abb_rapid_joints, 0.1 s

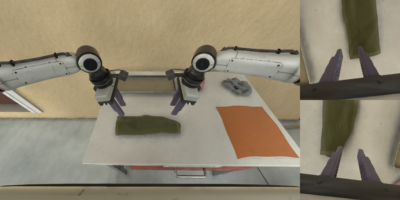R joints 88 39 -97 104 91 -73 -25, 445 -110 888, 0 18 -98, 100 -1 0, 40. L joints 81 42 -89 106 87 -78 -27, 442 131 888, 0 -17 -98, -100 0 0, 40. Torso joints 369. Base. Head 0 52. Camera 145 0 1331, 62 0 -79, 0 -100 0
T_ROB_R: MoveAbsJ [87.9,38.6,-96.7,104.0,90.8,-73.4,-24.7], vmax, fine, tool0;
T_ROB_R: g_MoveTo 40.3;
T_ROB_L: MoveAbsJ [81.5,42.4,-88.6,105.8,87.1,-78.5,-27.1], vmax, fine, tool0;
T_ROB_L: g_MoveTo 39.7;
Set_torso [368.9];
Set_base [0.0,0.0,0.0];
Set_head [0.1,51.9];

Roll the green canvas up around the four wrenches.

T_ROB_R: MoveAbsJ [87.5,36.7,-96.4,100.4,93.1,-74.9,-26.0], vmax, fine, tool0;
T_ROB_L: MoveAbsJ [81.5,41.0,-88.6,103.4,88.4,-79.5,-28.1], vmax, fine, tool0;
Set_head [0.1,52.1];
